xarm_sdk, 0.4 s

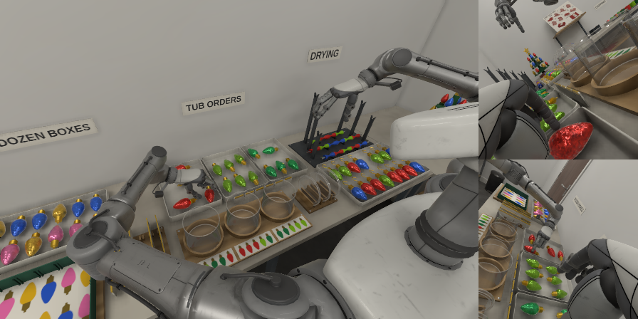R 518 -312 315, 7 16 -99, 38 91 17, 104, tips 9 -10 133, 25 112 135, 7 113 135, -11 113 131. L 634 155 26, -10 -42 -90, 22 88 -43, 34, tips 13 -16 134, 16 -86 136, 7 -47 80, -11 -43 71. Base. Camera 31 328 685, 69 -37 -62, -46 -89 2
right.set_servo_cartesian([517.5, -311.9, 314.5, 170.2, 0.1, 157.5])
right.set_gripper_position(850)
right.move_thumb(8.8, -10.0, 133.1)
right.move_index(24.9, 112.3, 134.9)
right.move_middle(6.5, 112.7, 135.3)
right.move_ring(-11.4, 113.1, 131.3)
left.set_servo_cartesian([634.2, 155.3, 25.6, -154.5, 0.0, 166.2])
left.set_gripper_position(278)
left.move_thumb(13.0, -16.3, 133.9)
left.move_index(15.9, -85.8, 135.5)
left.move_middle(6.6, -47.1, 80.4)
left.move_ring(-10.7, -43.5, 71.3)
base.move(0.0, 0.0, 0.0)

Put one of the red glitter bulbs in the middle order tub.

right.set_servo_cartesian([517.7, -311.9, 314.5, 170.3, 0.1, 157.5])
right.move_thumb(8.8, -9.9, 133.1)
right.move_index(24.9, 112.2, 134.9)
right.move_middle(6.5, 112.7, 135.4)
right.move_ring(-11.4, 113.0, 131.4)
left.set_servo_cartesian([633.8, 154.8, 24.7, -154.4, -0.1, 166.2])
left.set_gripper_position(150)
left.move_thumb(14.3, -23.6, 133.9)
left.move_index(16.5, -77.0, 135.6)
left.move_middle(6.6, -47.2, 81.0)
left.move_ring(-10.7, -43.5, 70.7)
base.move(-0.2, 0.0, 0.0)
